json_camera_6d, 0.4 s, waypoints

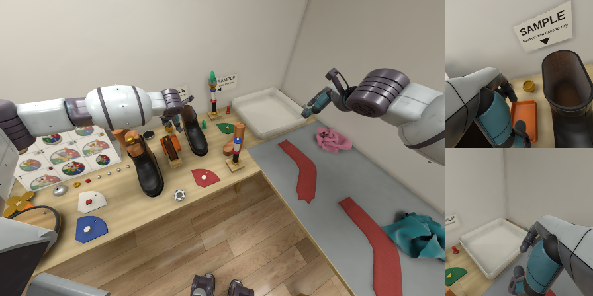R 330 -152 608, -37 28 88, 61 -64 46, 18, tips 24 31 133, 25 85 135, 9 55 93. L -262 -106 842, 7 62 78, 79 45 -43, 26, tips 24 -26 134, 25 -90 135, 8 -54 93. Base. Camera 1501, 0 -62 -78
{"right": {"position": [0.330, -0.152, 0.608], "rotation": [-0.697, -0.714, -0.061, 0.615, -0.640, 0.462], "gripper": 0.018, "thumb": [0.024, 0.031, 0.133], "index": [0.025, 0.085, 0.135], "middle": [0.009, 0.055, 0.093]}, "left": {"position": [-0.262, -0.106, 0.842], "rotation": [0.614, -0.644, 0.456, 0.786, 0.445, -0.429], "gripper": 0.026, "thumb": [0.024, -0.026, 0.134], "index": [0.025, -0.090, 0.135], "middle": [0.008, -0.054, 0.093]}, "base": [0.000, 0.000, 0.000]}

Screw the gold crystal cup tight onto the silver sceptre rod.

{"right": {"position": [0.330, -0.152, 0.609], "rotation": [-0.697, -0.714, -0.062, 0.614, -0.640, 0.462], "gripper": 0.019, "thumb": [0.024, 0.031, 0.133], "index": [0.025, 0.085, 0.135], "middle": [0.009, 0.054, 0.092]}, "left": {"position": [-0.353, -0.164, 0.936], "rotation": [0.327, -0.742, 0.586, 0.945, 0.262, -0.195], "gripper": 0.026, "thumb": [0.024, -0.026, 0.134], "index": [0.025, -0.090, 0.135], "middle": [0.008, -0.054, 0.093]}, "base": [0.000, 0.000, 0.000]}
